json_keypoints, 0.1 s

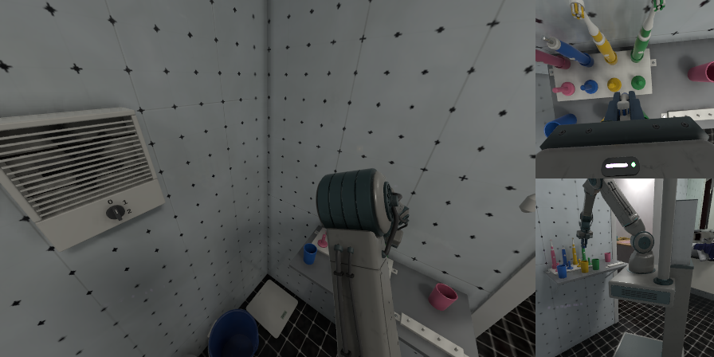R 552 -176 176, 29 -17 -94, -49 -87 0, 14. Base. Camera 13 164 734, 86 13 -48, 15 -99 0
{"arm": {"points": [517.2, -156.1, 289.5, 560.1, -161.4, 176.2, 543.4, -190.8, 176.3]}, "base": [0.0, 0.0, 0.000]}

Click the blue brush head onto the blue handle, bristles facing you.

{"arm": {"points": [574.2, -129.0, 309.2, 615.9, -137.3, 196.2, 602.7, -160.6, 196.2]}}
